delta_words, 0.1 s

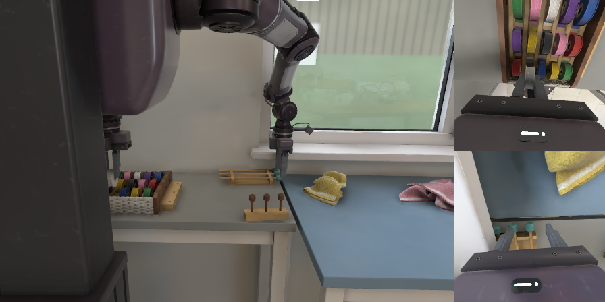R 195 357 1051, 0 100 0, 4 0 -100, 68. L -324 305 849, 0 100 0, 100 0 -1, 17. Camera 411, 0 27 96, 100 -1 0

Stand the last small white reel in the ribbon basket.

R near 1 close 38 L down 11 close 17
